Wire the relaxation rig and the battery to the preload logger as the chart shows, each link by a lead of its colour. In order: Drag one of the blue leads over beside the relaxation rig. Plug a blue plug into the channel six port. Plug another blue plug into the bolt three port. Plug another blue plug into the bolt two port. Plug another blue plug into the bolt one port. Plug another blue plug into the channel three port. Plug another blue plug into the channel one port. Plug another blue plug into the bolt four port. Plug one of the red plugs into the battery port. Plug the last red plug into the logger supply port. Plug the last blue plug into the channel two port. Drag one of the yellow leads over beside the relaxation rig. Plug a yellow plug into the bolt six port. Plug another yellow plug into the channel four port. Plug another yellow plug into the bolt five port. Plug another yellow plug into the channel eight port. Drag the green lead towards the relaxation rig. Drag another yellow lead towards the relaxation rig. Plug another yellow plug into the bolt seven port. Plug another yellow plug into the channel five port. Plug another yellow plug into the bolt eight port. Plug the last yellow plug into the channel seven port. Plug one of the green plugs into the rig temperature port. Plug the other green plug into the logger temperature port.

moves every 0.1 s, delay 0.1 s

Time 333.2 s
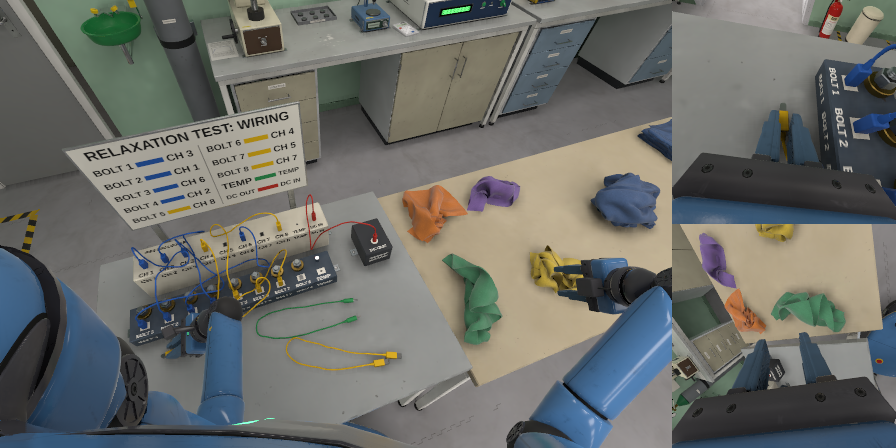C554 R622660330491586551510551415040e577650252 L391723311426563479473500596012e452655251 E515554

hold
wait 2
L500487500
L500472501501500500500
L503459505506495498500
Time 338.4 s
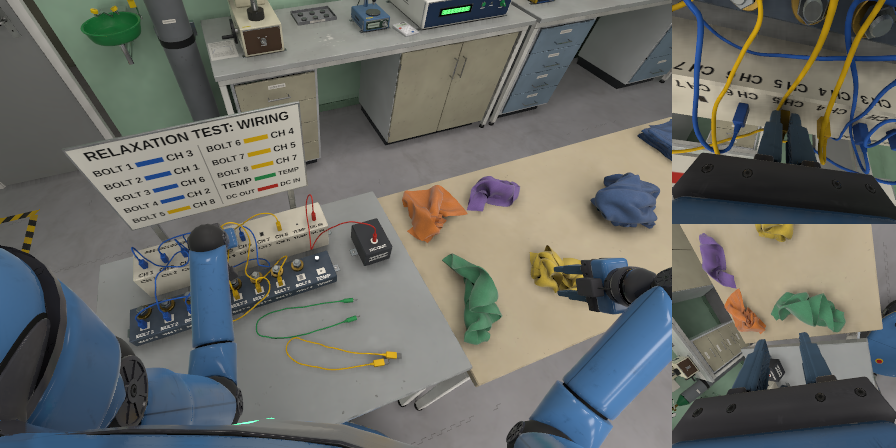C554 R622660330491586551510551415040e577650253 L420695378481583552406500467012e448654270 E515554

L500501501500500500513
L500501500
hold
hold
hold
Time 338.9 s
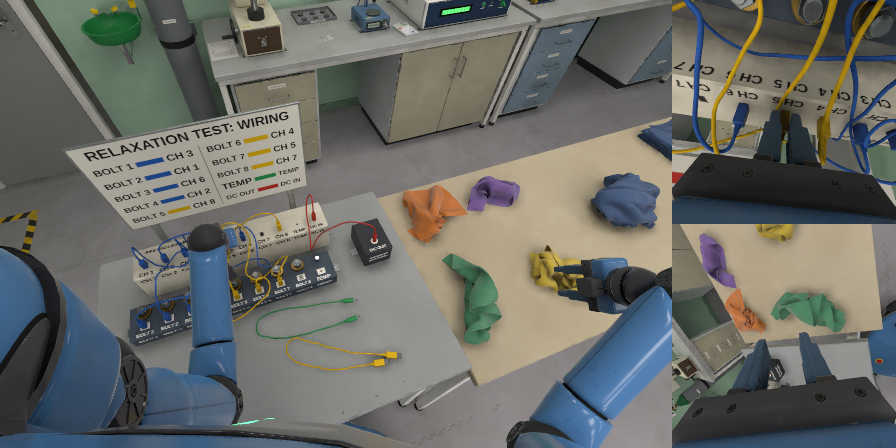C554 R622660330491586551510551415040e577650253 L420696378482583552406500467020e448654270 E515554

hold
hold
hold
L502488494
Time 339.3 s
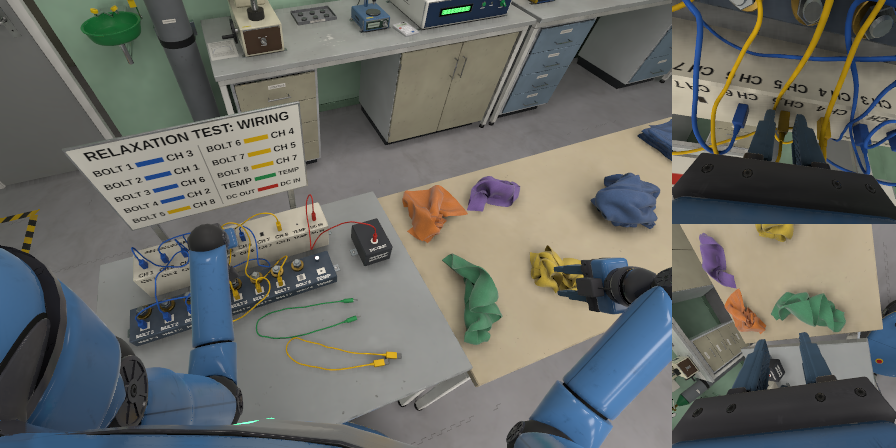C554 R622660330491586551510551415040e577650252 L420696378481583552406500467025e448654270 E515554

L505475487
L511463480499498497500
L519456474498496493511
L529461469497493488500
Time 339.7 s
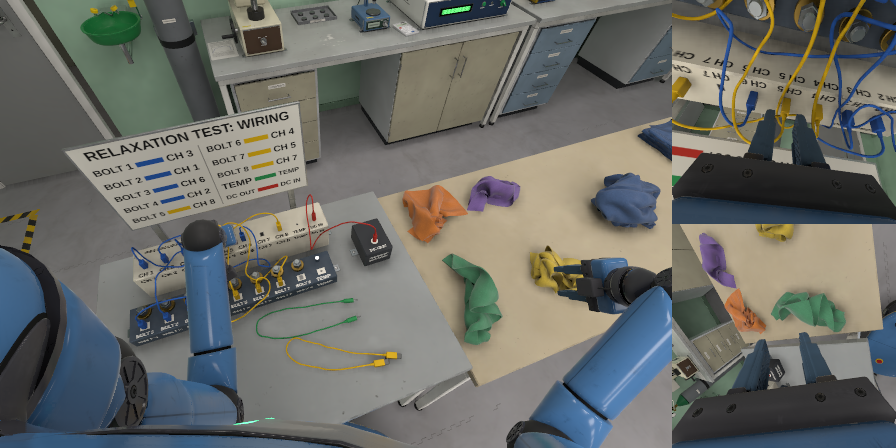C554 R622660330491586551510551415040e577650252 L424683371483584551406503465025e449655266 E515554

L537472465495491483500
L543489463493489480500
L547504463491488478500
L548513464490488478500
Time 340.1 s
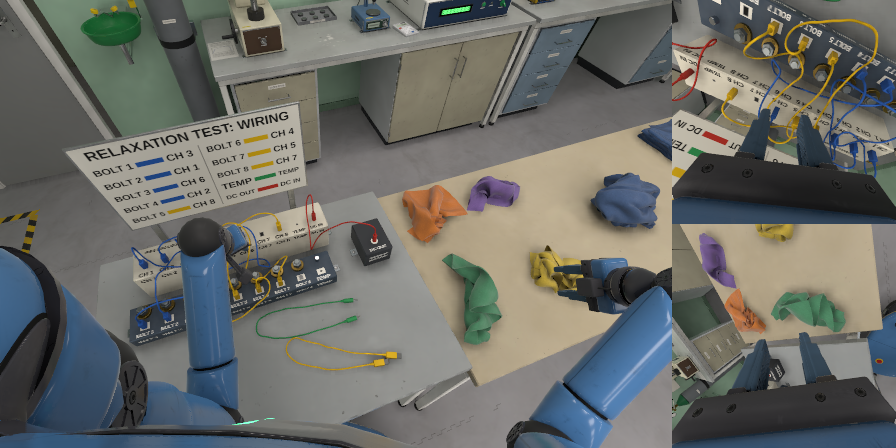C554 R622660330491586551510551415040e577650252 L441674356499590543416522451036e450655260 E515554

L548517465490488478500
L548520465489488478500
L548522466488488479500
L547524468487487479500
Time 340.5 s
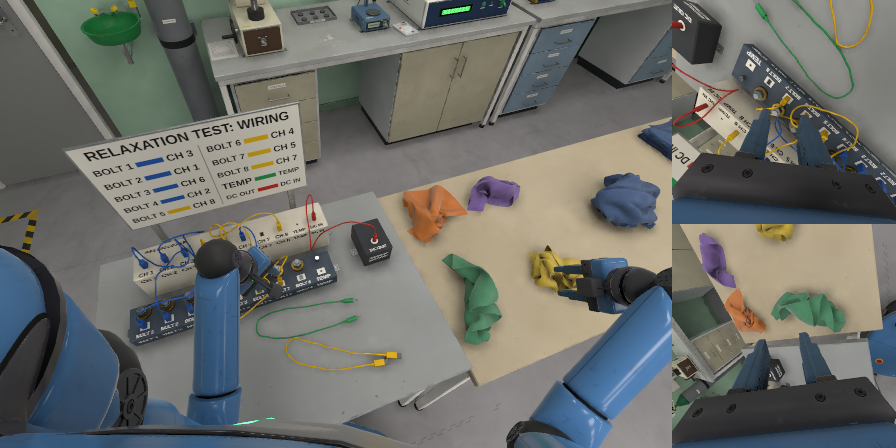C554 R622660330491586551510551415040e577650252 L461681341521593530437537432036e451655249 E515554

L546527469486487479500
L546528469486487479500
L546529469486486479500
L546529469486485479500
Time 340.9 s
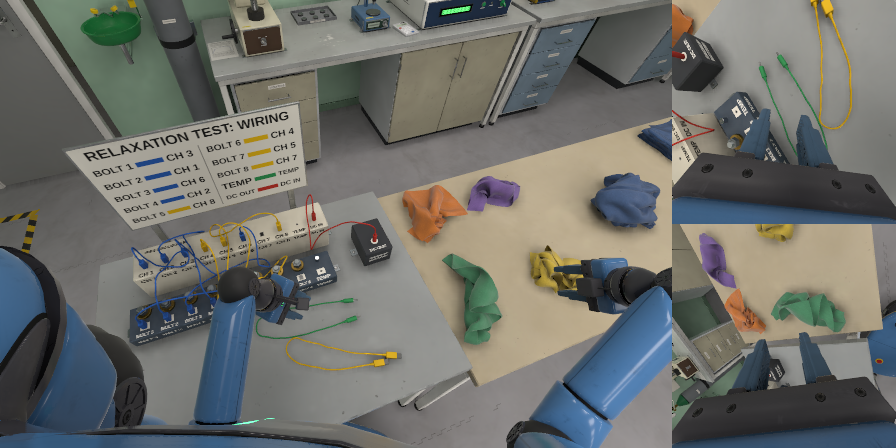C554 R622660330491586551510551415040e577650252 L482693327544588518464536414036e449653239 E515554

L546529468486485479500
L545528467485485479500
L544527468484485479500
L538524471485486481500
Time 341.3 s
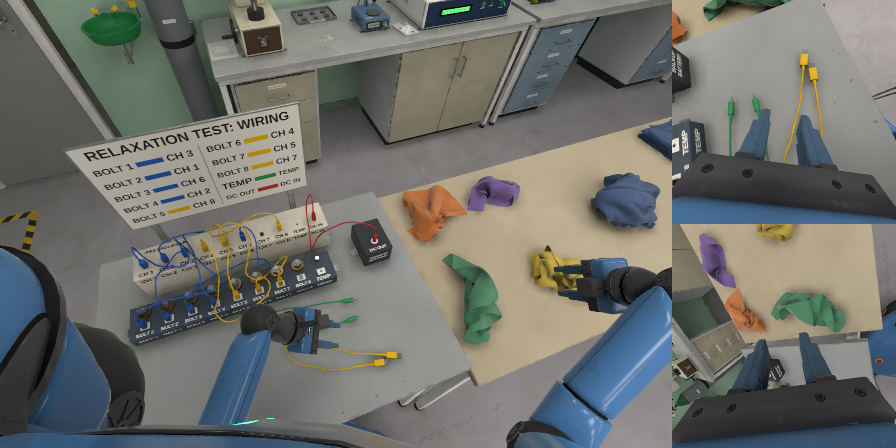C554 R622660330491586551510551415040e577650253 L502706313566574513494522403036e444650230 E515554

L531521475487487484500
L523516480489490487500
L516511485492493491500
L509506492495496495500
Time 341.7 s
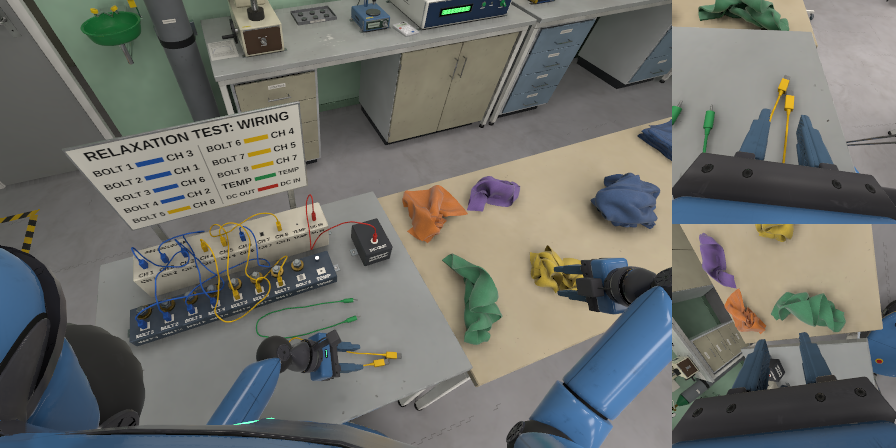C554 R622660330491586551510551415040e577650252 L514714303578561512513503401036e437649229 E515554

hold
hold
hold
L510505501500501499488
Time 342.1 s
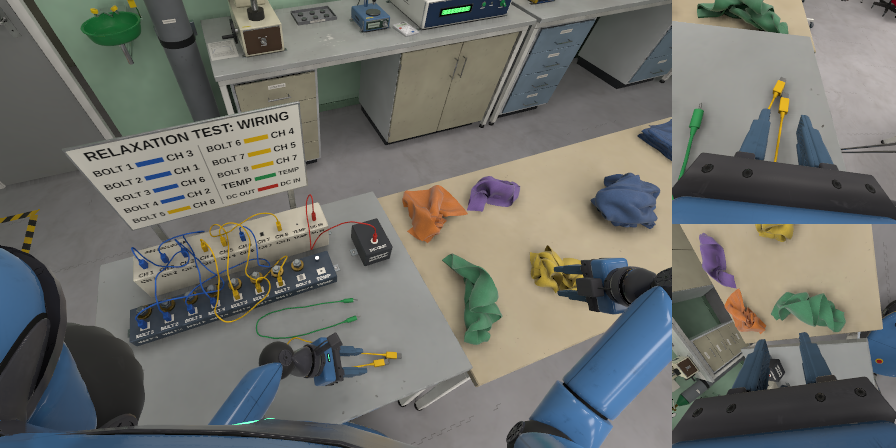C554 R622660330491586551510551415040e577650252 L516715302580559513516500401036e435649229 E515554

L520510502
L523514503
L521515503
L516512502
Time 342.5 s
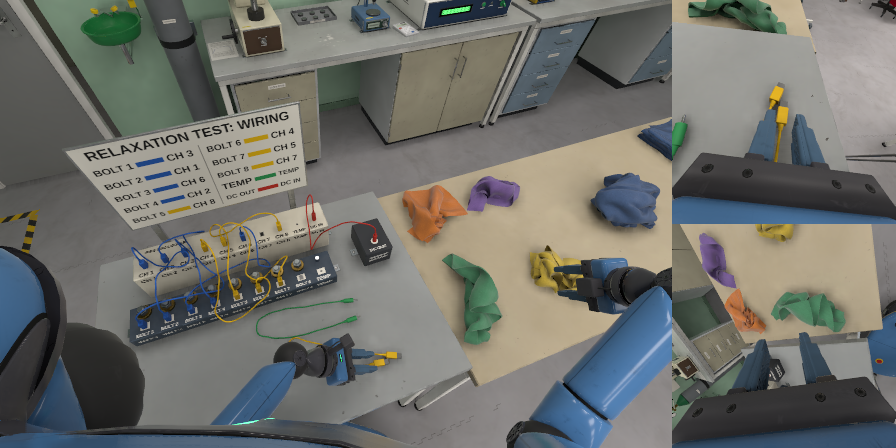C554 R622660330491586551510551415040e577650252 L524720303580558512515500401024e435651236 E515554

L510508501
L505504500
hold
hold
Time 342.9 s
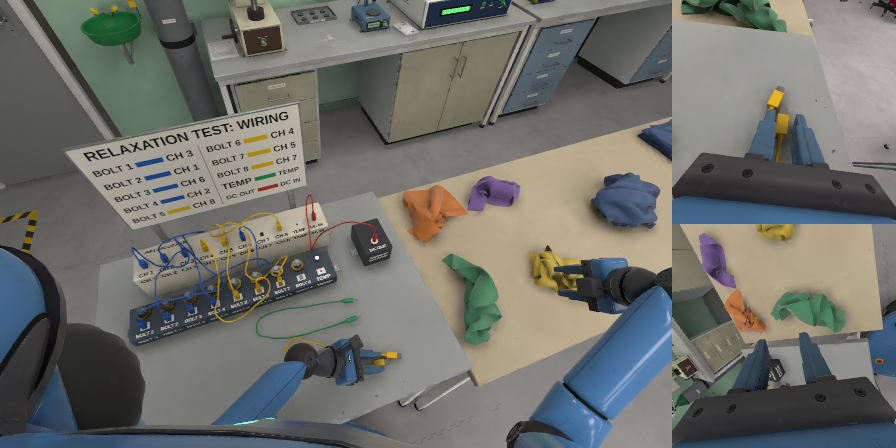C554 R622660330491586551510551415040e577650252 L528723303580558512515500401024e436652241 E515554

hold
hold
L499501501501501500476
hold
L499500500500500499500
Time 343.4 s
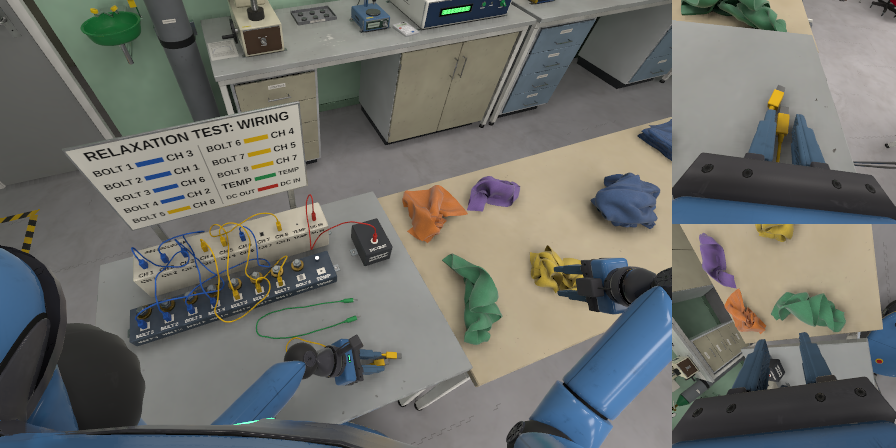C554 R622660330491586551510551415040e577650252 L528723304580558512514501401022e436652241 E515554

hold
L500500499500500500500
hold
hold
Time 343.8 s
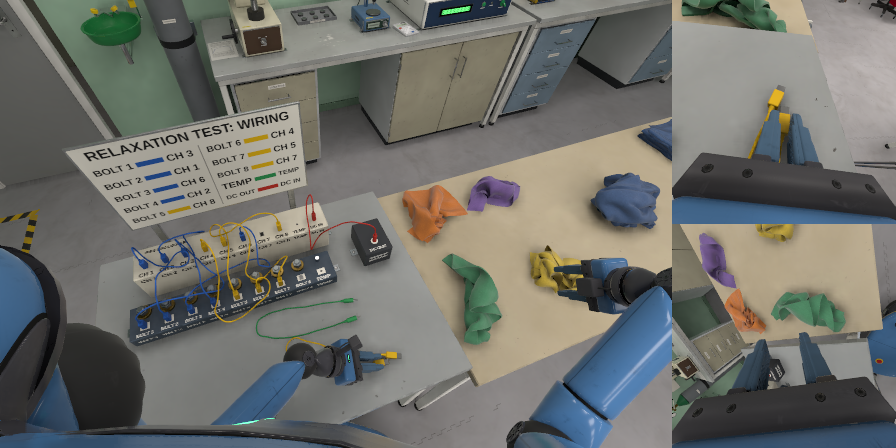C554 R622660330491586551510551415040e577650252 L528723304581558512514501401015e437652241 E515554

L500500500
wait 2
L500486500
L498472502500500502500
L489465512500502510500
L478463523499503519500
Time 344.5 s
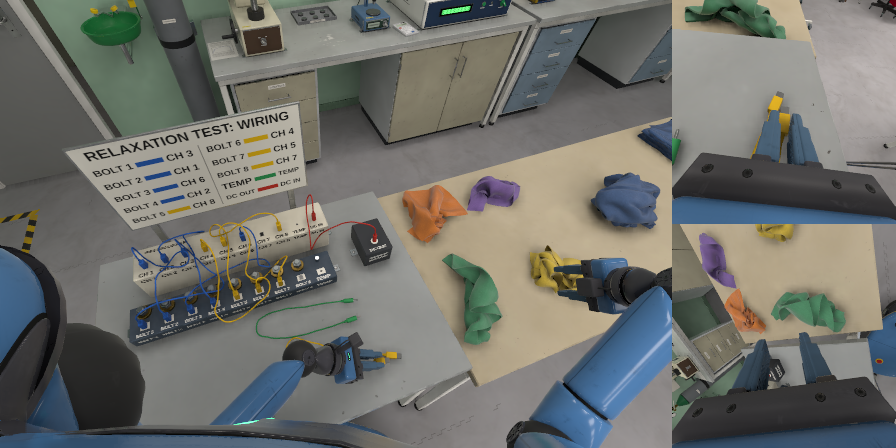C554 R622661330491586551510551415040e577650252 L528719304580558512514500401015e435651239 E515554

L469464533499501528500
L461468538500500534500
L457470540500498536500
L455470540499496536500
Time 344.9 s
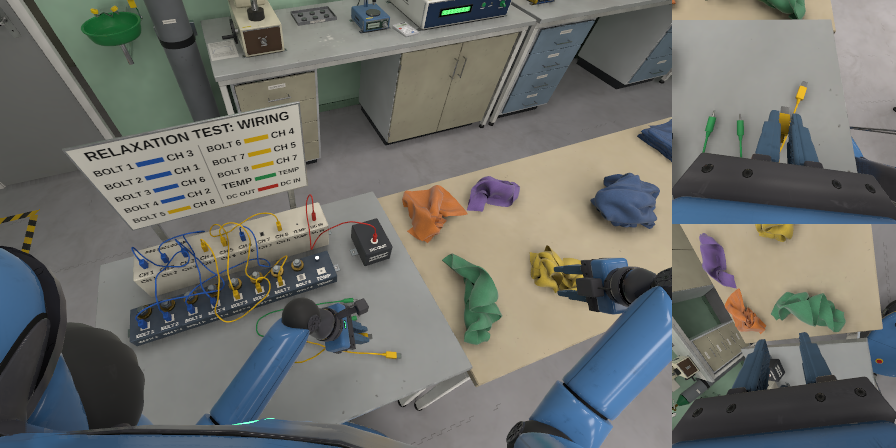C553 R622660331491586551510551415040e577650253 L514701317553585510510505401015e441653244 E515554

L456474542499494535500
L457480544499493534500
L460489549499493530500
L464498553499493525500
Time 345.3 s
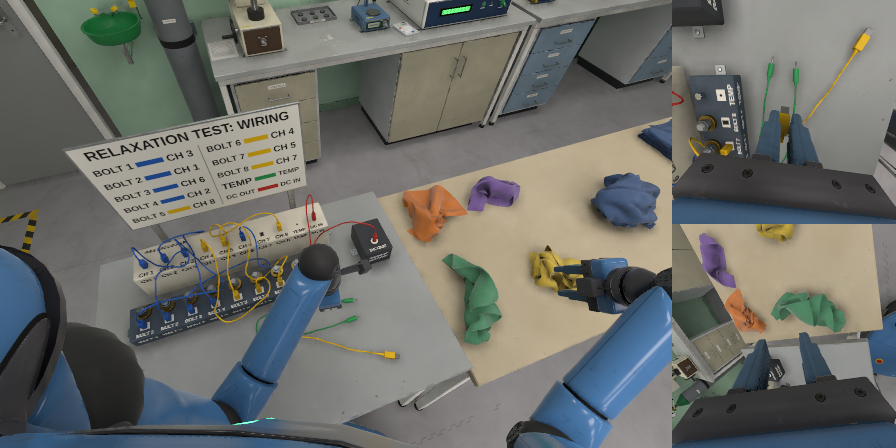C554 R622660330491586551510551415040e577650252 L495691335503599511515510402015e453655263 E515554

L468508551497492523500
L472515547495492522500
L479520534491492519500
L487521520488492516500
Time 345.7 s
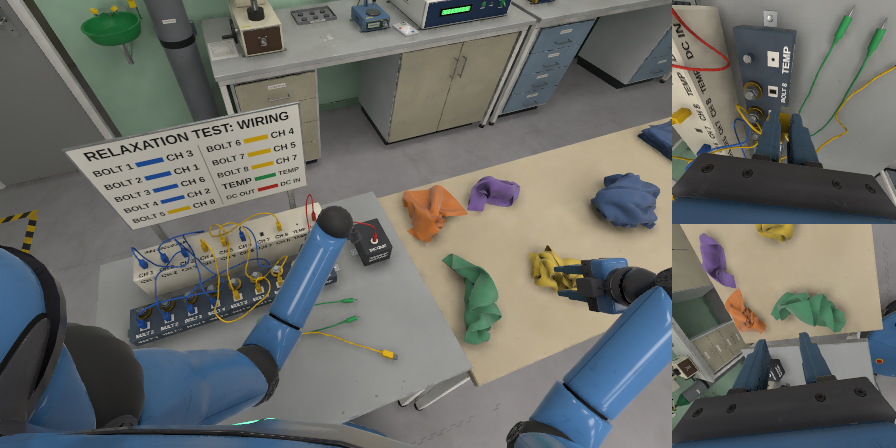C554 R622660330491586551510551415040e577650252 L481693357467594504523512403015e464650284 E515554

L492519509488493513500
L494517503490494510500
L496517500494496506500
L499518500498499501500
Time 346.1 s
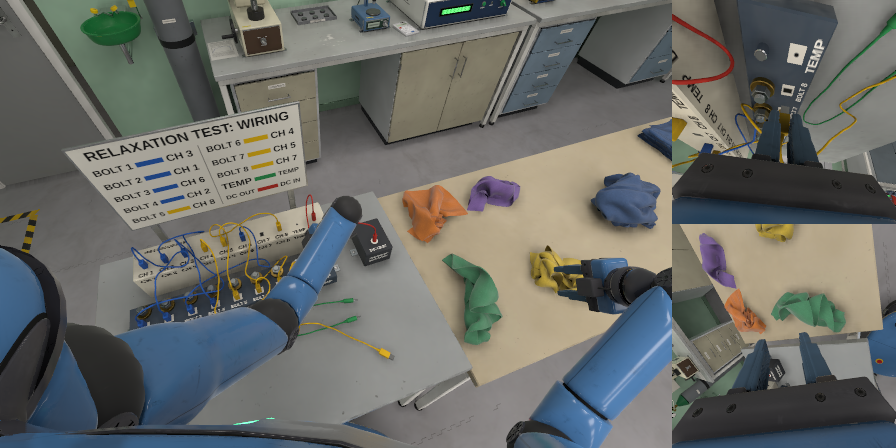C554 R622661330491586551510551415040e577650252 L476702362449584483533501406015e471642301 E515554

L500513500
L500505500
hold
hold
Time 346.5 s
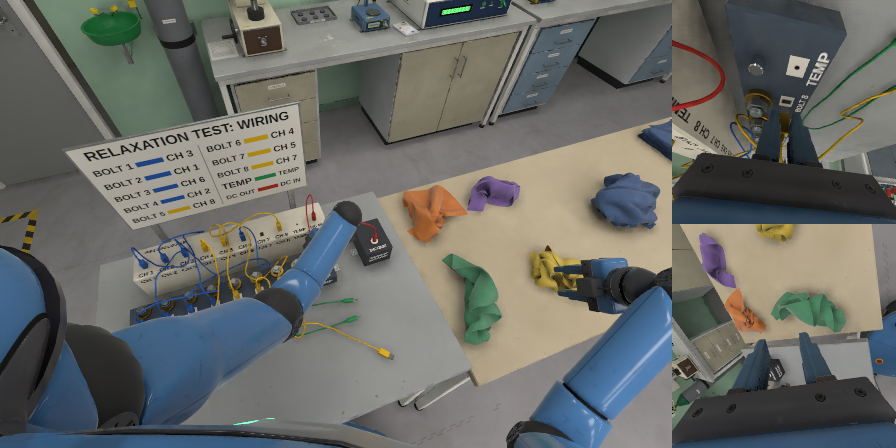C554 R622660330491586551510551415040e577650252 L476708362448583481534500406015e473640304 E515554

hold
L500500499
L500502499
L500504499
L500504499
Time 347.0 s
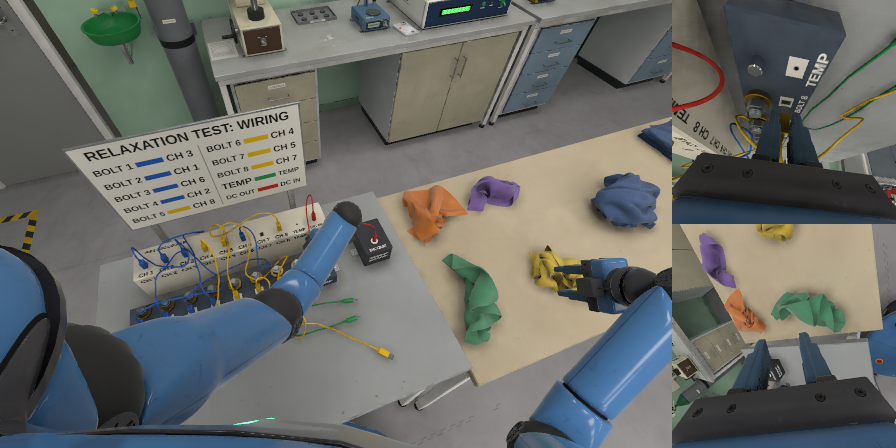C554 R622660330491586551510551415040e577650252 L476708362448583481534500406015e472640304 E515554

L500505499501500500500
L500505500
L500505500
L499506500
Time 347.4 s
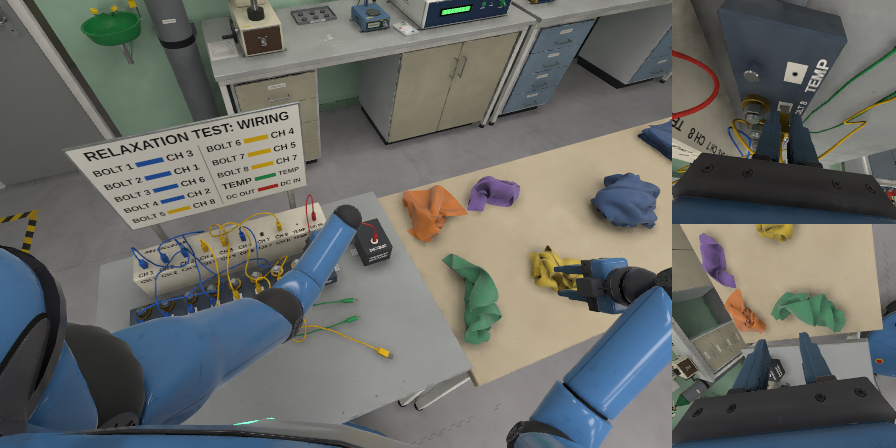C554 R622660330491586551510551415040e577650252 L476710362448583482534500406015e473640304 E515554

L500507499
L499507499
L499508499
L499510499
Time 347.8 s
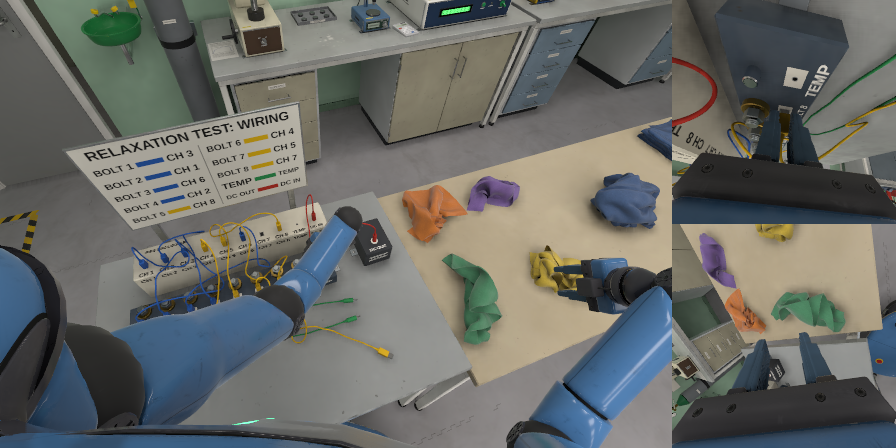C553 R622660331491586551510552415040e577650253 L476712363447583482533501406015e473639305 E515554

L499512499
L499513499
L499510499
L499508499
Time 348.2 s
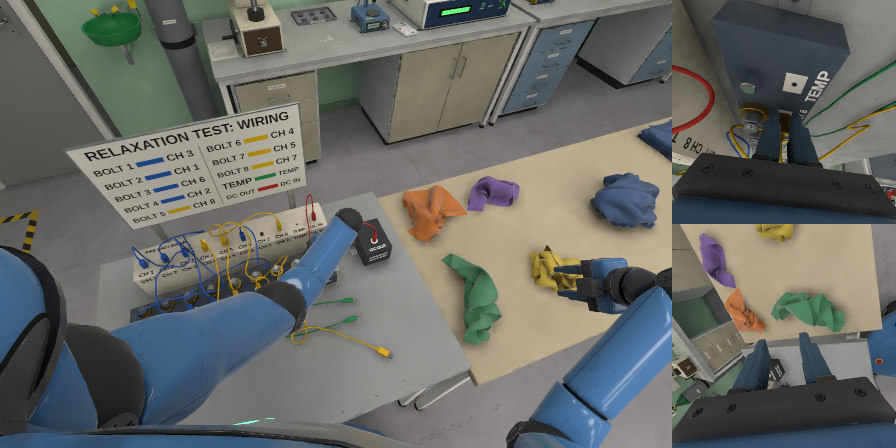C553 R622661331491586551510552415040e577650253 L476713363446582482534501406015e474638307 E515554

L498505499
L498503499
L498500499
L499499499
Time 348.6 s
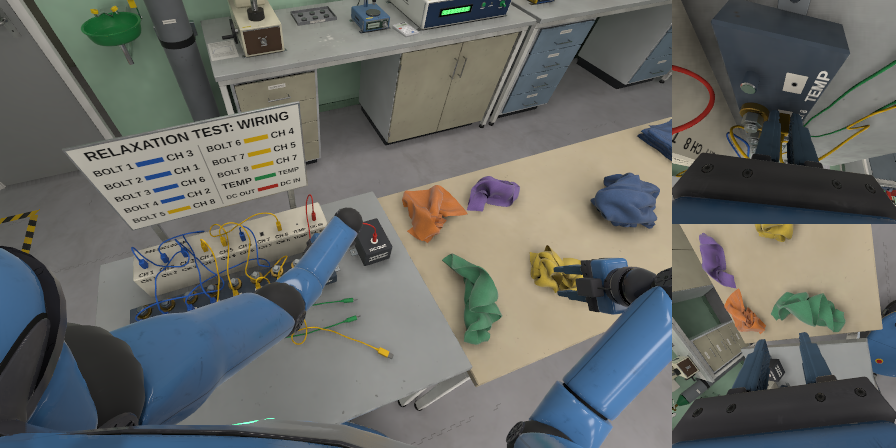C554 R622661330491586551510551415040e577650252 L476713362447583482534500406015e474638306 E515554

hold
hold
L500500500500500500513
hold
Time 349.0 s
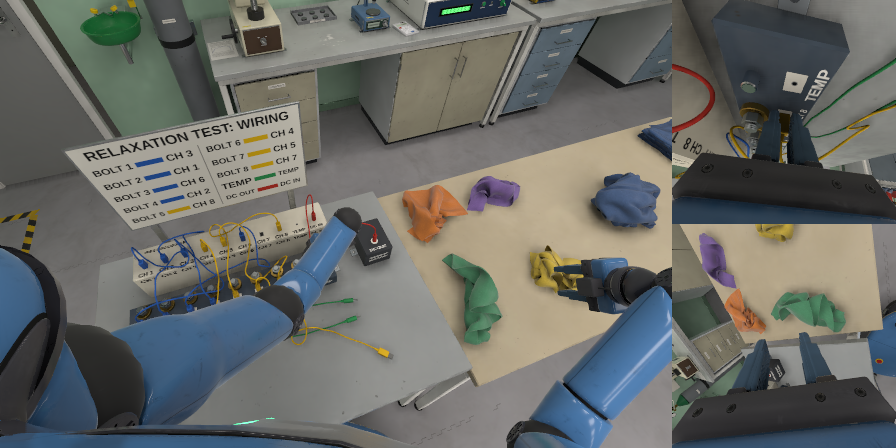C554 R622660330491586551510551415040e577650252 L476713362448583482534500406015e473639304 E515554

L501500500
hold
hold
L500500500
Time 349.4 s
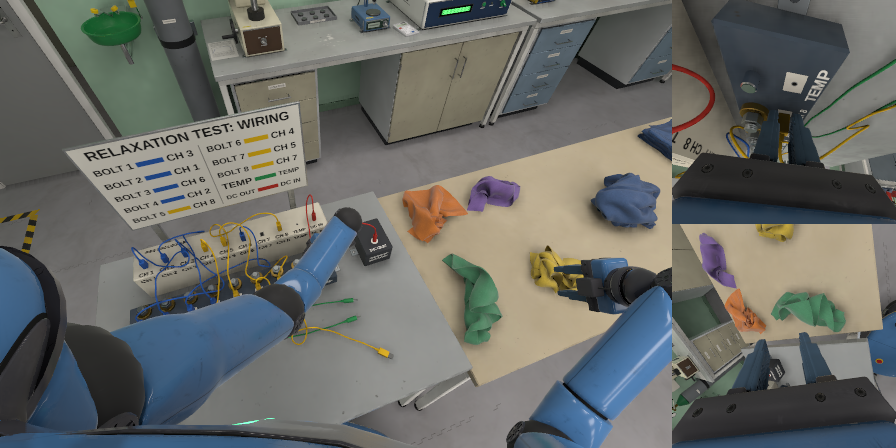C554 R622660330491586551510551415040e577650252 L476713362448583482534500406024e474639305 E515554

hold
hold
L506488502499500501500
L512476505500500501500
L519468505504502497500
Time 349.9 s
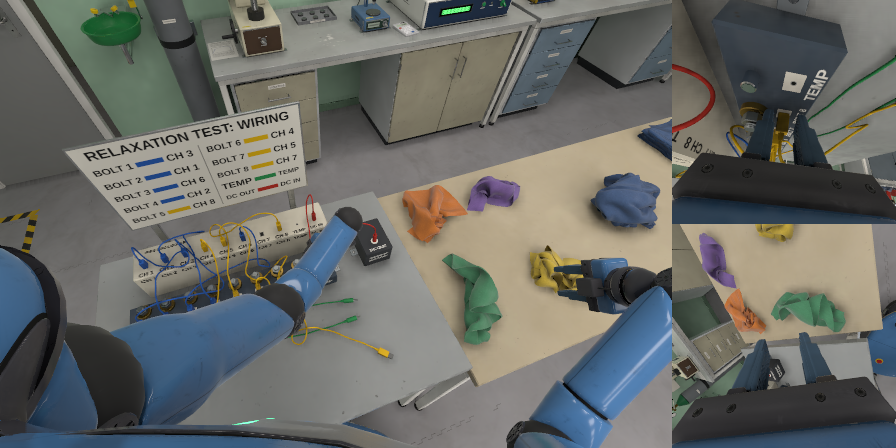C554 R622660330491586551510551415040e577650252 L477713362448583481534500406028e474638306 E515554

L522466501508505492508
L519470495511507488500
L517475488512508485500
L521477478511509483500
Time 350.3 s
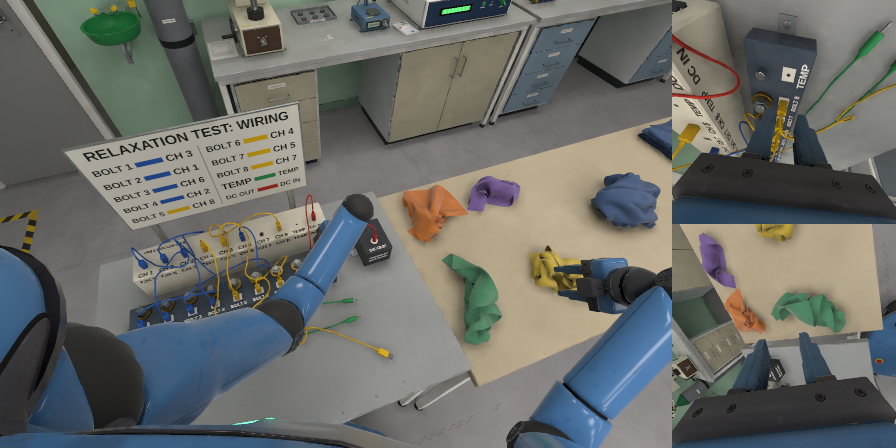C554 R622661330491586551510551415040e576650252 L486697363456590494528507404028e472644297 E515554

L527478468509510481500
L532486459504511477500
L535496455499513474500
L532509460493515472500
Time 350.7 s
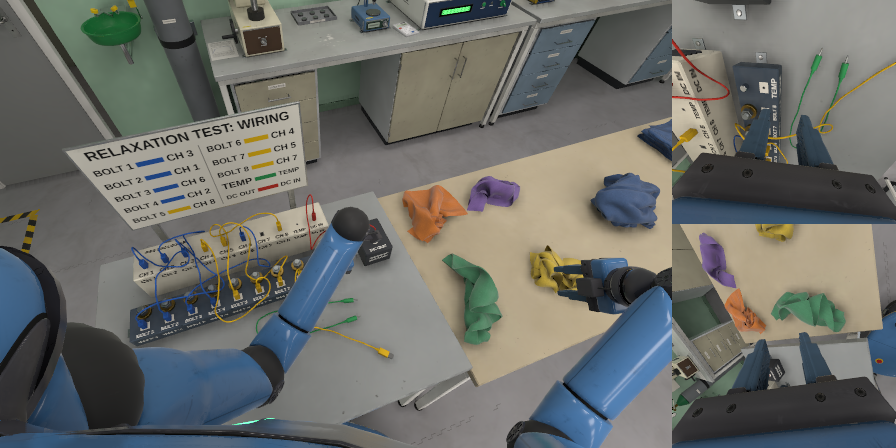C554 R622660330491586551510551415040e577650252 L498689350486598511516513402036e464652279 E515554

L527520466489517470500
L523528470487519469500
L521532472487519469500
L519533472489518468500
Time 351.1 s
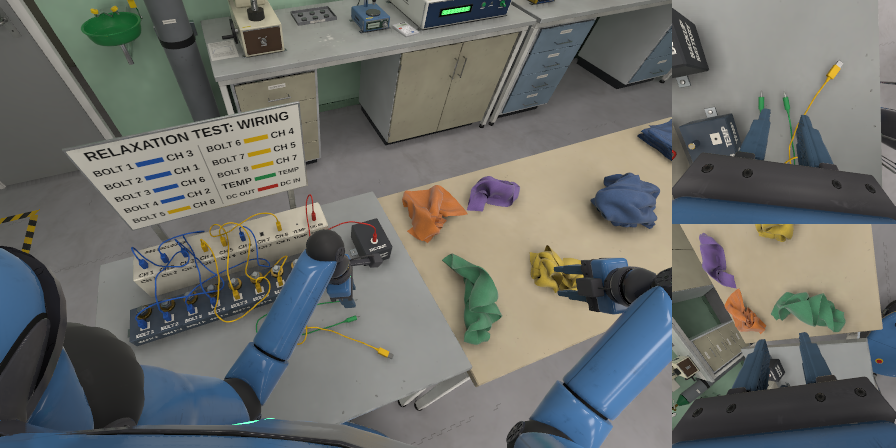C554 R622660331491586551510551415040e577650253 L510696334530595495492497400036e456654268 E515554

L517532472491517468500
L515528474494514471500
L512523477496511475500
L508517481497507480500
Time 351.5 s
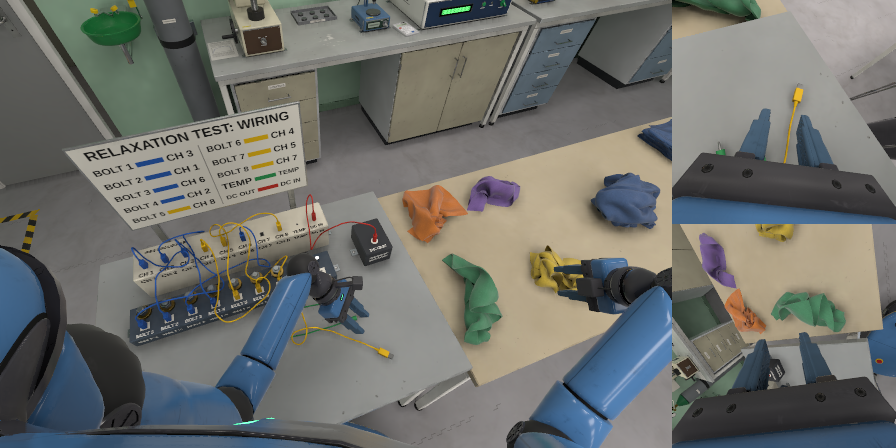C554 R622660330491586551510551415040e577650252 L518710322564571470464493407036e453655266 E515554

L505511487499504486500
L502506493500502493500
hold
hold
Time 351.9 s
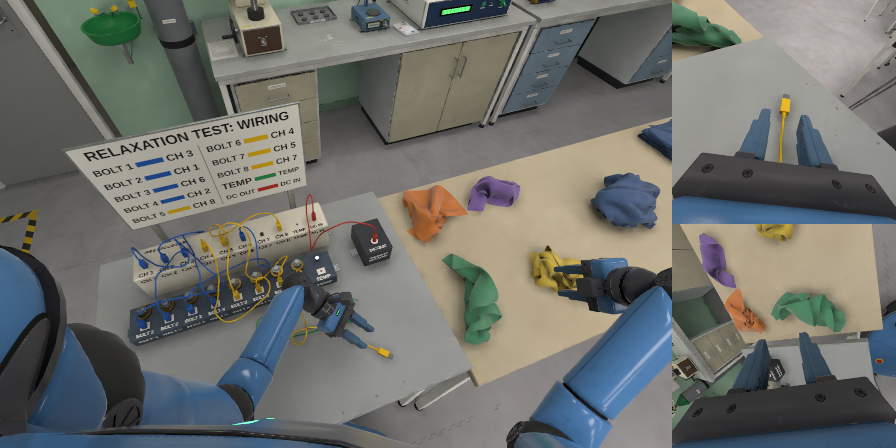C554 R622660330491586551510551415040e577650252 L520715316575554463456500410036e453655267 E515554

hold
L509506494499501499490
L519512489498501497500
L521514488
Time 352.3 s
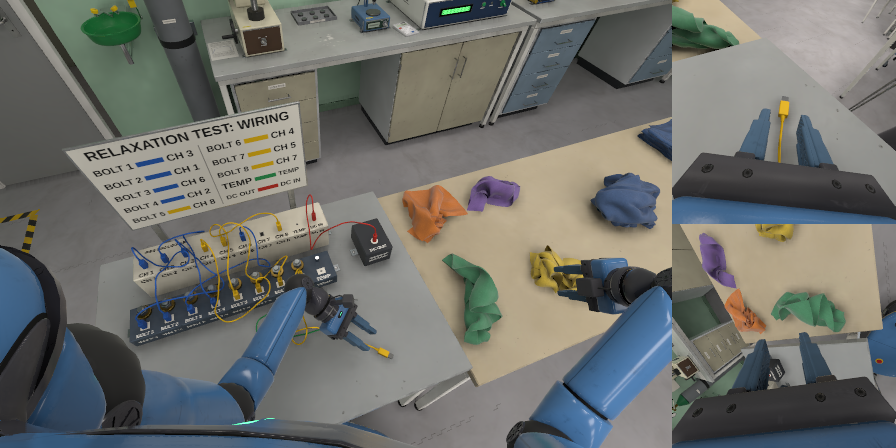C554 R622660330491586551510551415040e577650252 L523717315576553462455500410035e454655267 E515554

L519513489
L515511492
L510508495
L505504497
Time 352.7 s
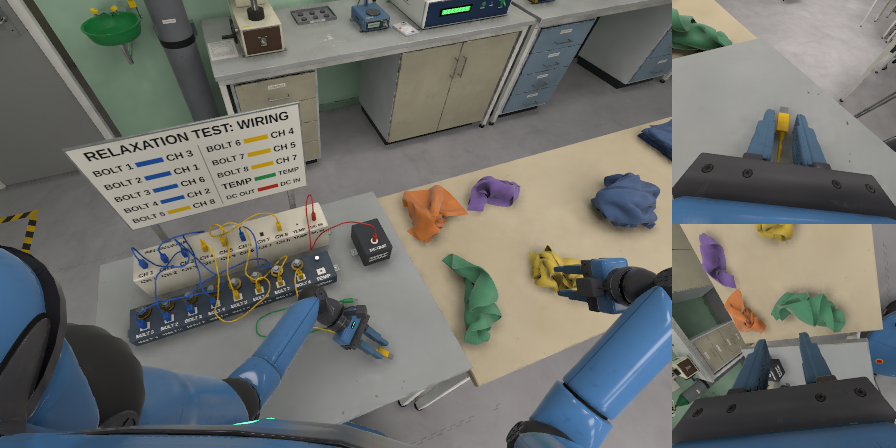C554 R622660330491586551510551415040e577650252 L531722310576552462455500411026e455654269 E515554

hold
hold
L499500500500500500474
hold
hold
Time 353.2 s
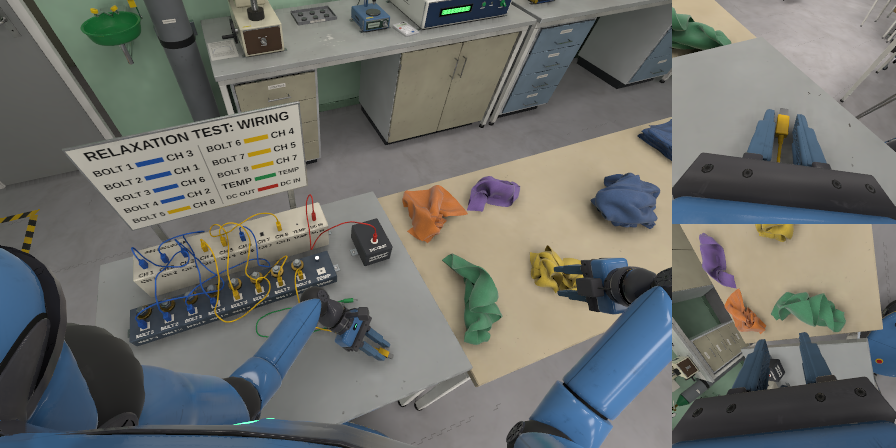C554 R622660330491586551510551415040e577650252 L532723310577552462455500411026e456654269 E515554

hold
hold
hold
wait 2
L500486500
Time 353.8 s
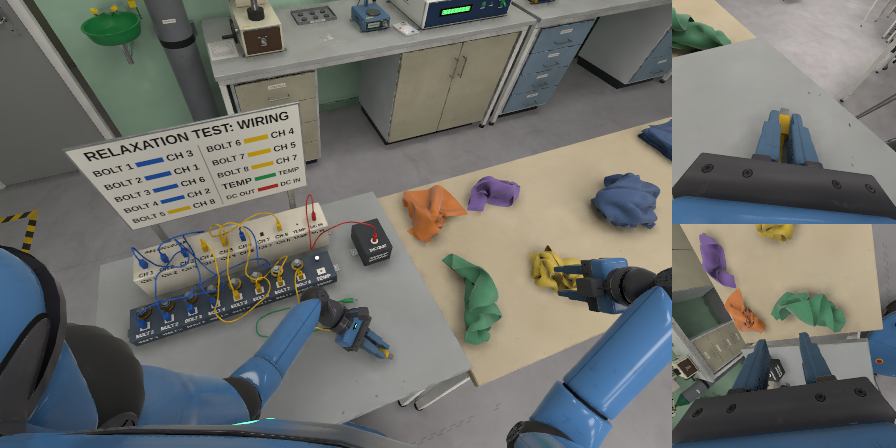C554 R622660330491586551510551415040e577650252 L532723310577552462455500411015e456654269 E515554

L499472503500500501500
L493463517501500504500
L485458533501499508500
L480459543502498511500
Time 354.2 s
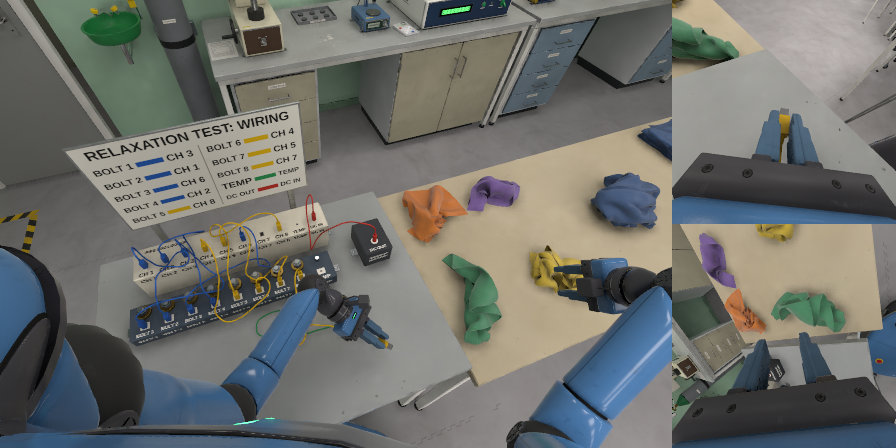C554 R622660330491586551510551415040e577650252 L530713313575554463456499410015e454655267 E515554

L478463548503497512500
L476465549503495513500
L474465548504494514500
L473465547506494515500
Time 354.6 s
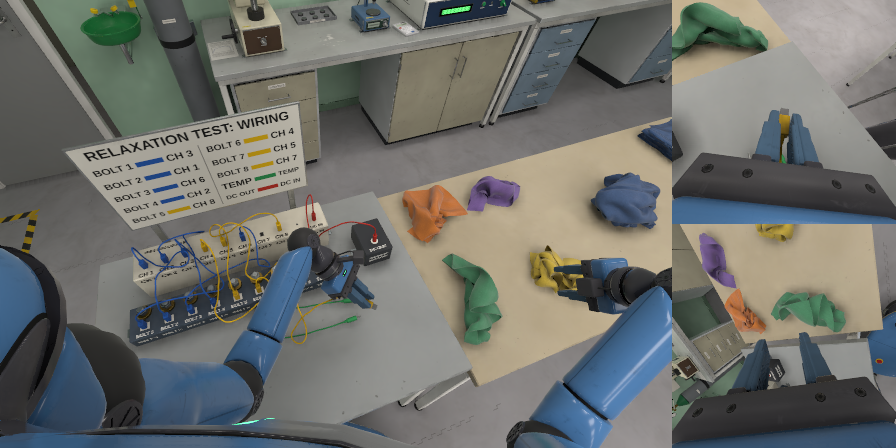C554 R622661330491586551510551415040e577650252 L519694336565570470463495407015e456653275 E515554

L472465547507493515500
L470467547507491515500
L468471547508489516500
L465475548510488518500
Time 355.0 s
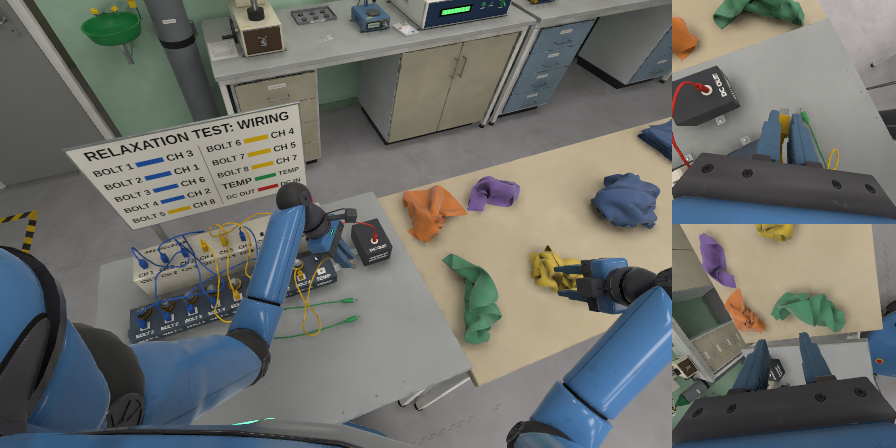C554 R622660330491586551510551415040e577650252 L506679356550586485475498403015e458650288 E515554

L462478549511487519500
L459480547511486520500
L456482544511485522500
L452486540509485525500
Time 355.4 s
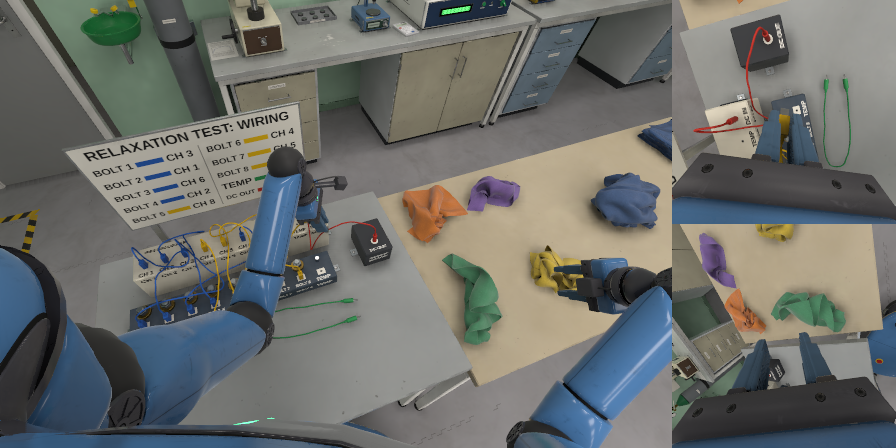C554 R622660330491586551510551415040e577650252 L489670377524597508495509401015e459645299 E515554

L448491536505485527500
L443497529500484529500
L441504520496483529500
L446519507490483526500
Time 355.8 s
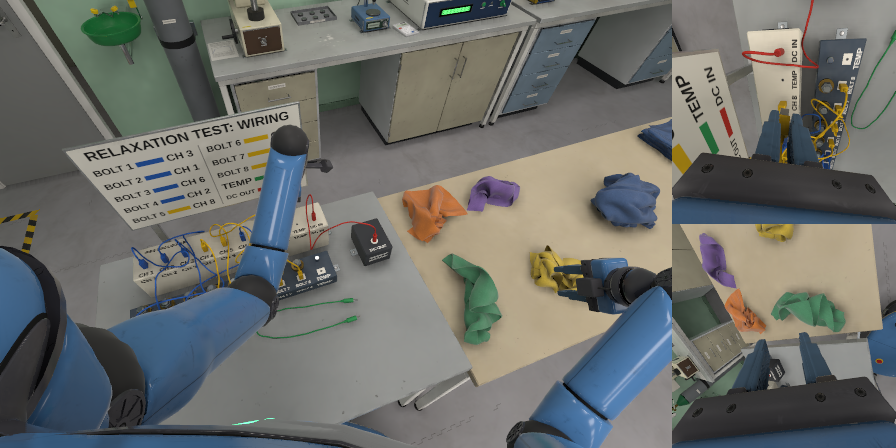C554 R622660330491586551510551415040e577650252 L466668391481597512513515402015e461639309 E515554

L453534496485484522500
L467539491486488515500
L480538491490492509500
L491532494495496504500
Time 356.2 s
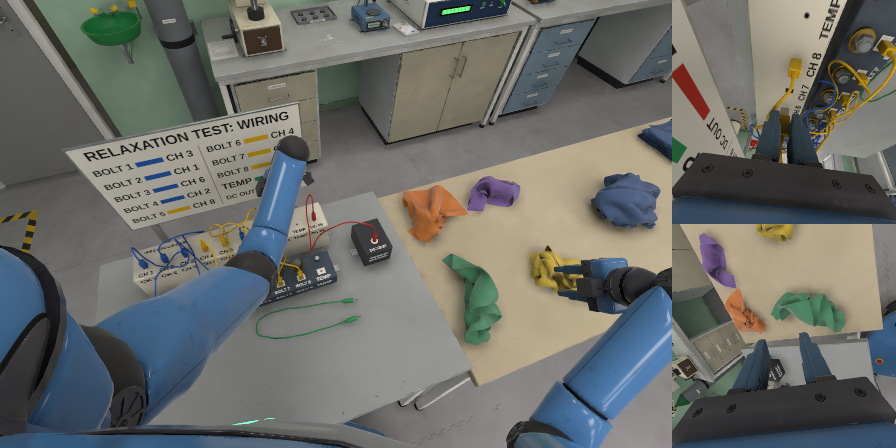C554 R622660330491586551510551415040e577650252 L448682390454588487532502405015e461632318 E515554

L498523498
L500512500
hold
L500501499
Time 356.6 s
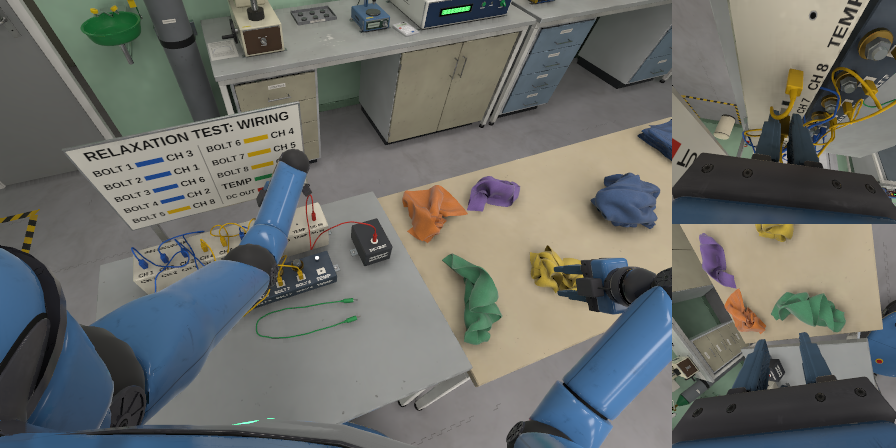C554 R622660330491586551510551415040e577650252 L447690389453587484534501406015e461630320 E515554

hold
hold
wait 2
L500502499499500500500
L500504499
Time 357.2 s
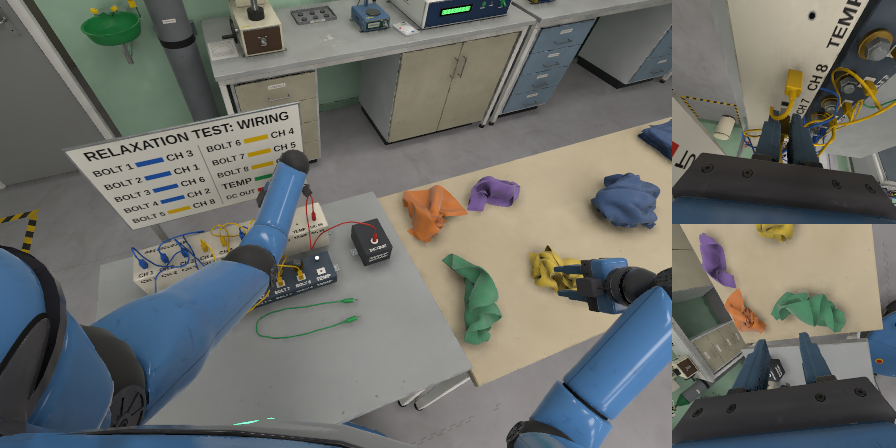C554 R622660330491586551510551415040e577650252 L447691389453587483533500406015e461630320 E515554

L500505499
L499505499
L499506499
L500506500
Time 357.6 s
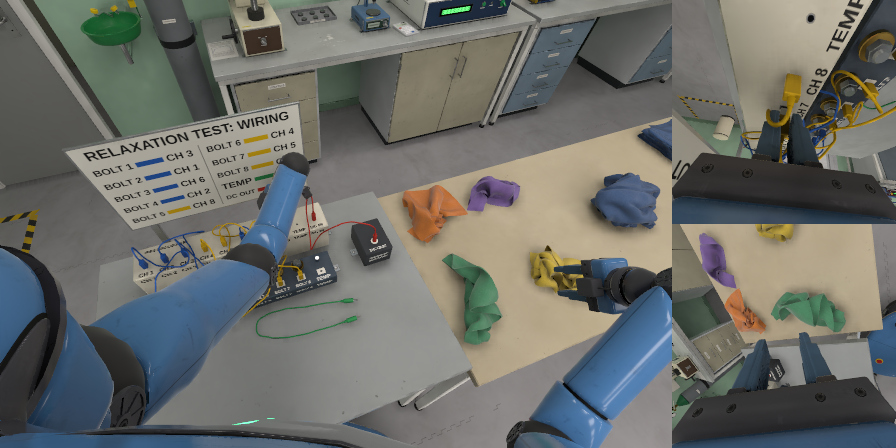C554 R622660330491586551510551415040e577650252 L447693389453587483533500406015e461630321 E515554

L500506500
L500506500
L500508500
L500508500
